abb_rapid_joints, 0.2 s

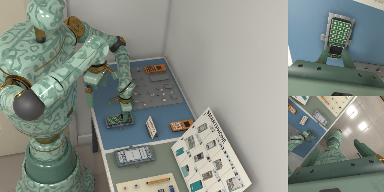R joints 138 36 -95 108 -92 123 -149, 348 -138 510, 0 0 -100, 0 -100 0, 110. L joints 43 46 -71 115 86 -107 -48, 340 208 46, -3 3 -100, -55 83 5, 41. Torso joints 391. Base. Camera 761 -1052 1465, -18 70 -69, 95 31 7
T_ROB_R: MoveAbsJ [138.1,35.9,-94.8,107.8,-92.5,122.9,-149.1], vmax, fine, tool0;
T_ROB_R: g_MoveTo 110.0;
T_ROB_L: MoveAbsJ [43.0,46.5,-71.1,115.4,85.7,-107.2,-48.0], vmax, fine, tool0;
T_ROB_L: g_MoveTo 41.2;
Set_torso [391.4];
Set_base [0.0,0.0,0.0];

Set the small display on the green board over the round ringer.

T_ROB_L: MoveAbsJ [42.9,46.3,-71.0,115.1,85.3,-107.0,-48.2], vmax, fine, tool0;
T_ROB_L: g_MoveTo 37.6;
Set_base [0.1,0.3,0.0];
